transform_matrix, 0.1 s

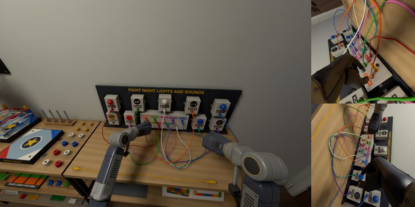R 477 -230 185, 63 -37 -68, 50 87 -1, 7, tips 15 31 125, 15 63 125, 7 43 74, -10 40 66, -21 39 59. L 635 119 129, 92 18 -34, -14 98 15, 8, tips 15 -30 124, 15 -63 125, 6 -44 73, -10 -41 64, -22 -40 58. Base. Camera 122 7 626, 84 7 -54, 8 -100 0
right matrix: -0.588 0.502 0.635 0.477 0.335 0.865 -0.373 -0.230 -0.736 -0.006 -0.677 0.185; gripper: 0.007; thumb: 0.015 0.031 0.125; index: 0.015 0.063 0.125; middle: 0.007 0.043 0.074; ring: -0.010 0.040 0.066; little: -0.021 0.039 0.059
left matrix: -0.362 -0.137 0.922 0.635 0.087 0.980 0.180 0.119 -0.928 0.145 -0.343 0.129; gripper: 0.008; thumb: 0.015 -0.030 0.124; index: 0.015 -0.063 0.125; middle: 0.006 -0.044 0.073; ring: -0.010 -0.041 0.064; little: -0.022 -0.040 0.058
base: 0.000 0.000 0.000

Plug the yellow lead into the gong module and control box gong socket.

right matrix: -0.588 0.588 0.556 0.466 0.388 0.808 -0.444 -0.231 -0.710 -0.046 -0.702 0.174; middle: 0.007 0.043 0.073; little: -0.021 0.040 0.059
left matrix: -0.381 -0.279 0.881 0.586 0.039 0.948 0.317 0.130 -0.924 0.155 -0.350 0.130; thumb: 0.015 -0.031 0.124; index: 0.015 -0.062 0.126; middle: 0.006 -0.044 0.075; ring: -0.010 -0.041 0.065
